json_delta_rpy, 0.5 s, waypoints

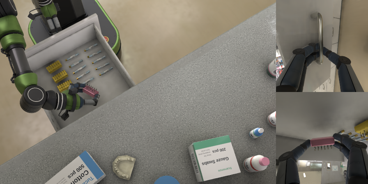R 580 -127 51, -21 62 -76, -88 -45 -12, 54, tips 0 -35 145, 12 36 147, -12 36 146. L 304 -111 48, 78 -14 -61, -60 11 -79, 0, tips 0 3 144, 12 -5 145, -12 -3 145. Camera 989 -164 1102, -28 18 -94, 54 84 0

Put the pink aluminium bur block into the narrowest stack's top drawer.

{"right": {"position": {"x": 2.5, "y": 3.8, "z": -4.1}, "rotation": {"roll": 2.0, "pitch": 9.7, "yaw": -8.1}, "grip": 0.32, "thumb": {"thumb_x": 0.0, "thumb_y": 16.5, "thumb_z": -3.8}, "index": {"index_x": 0.0, "index_y": -14.7, "index_z": -2.8}, "middle": {"middle_x": 0.0, "middle_y": -13.7, "middle_z": -2.7}}, "left": {"position": {"x": -1.5, "y": -0.1, "z": 0.5}, "rotation": {"roll": 0.1, "pitch": 0.0, "yaw": -0.1}, "thumb": {"thumb_x": 0.0, "thumb_y": -11.0, "thumb_z": -6.1}, "index": {"index_x": 0.0, "index_y": 10.8, "index_z": -5.0}, "middle": {"middle_x": 0.0, "middle_y": 6.7, "middle_z": -4.0}}}
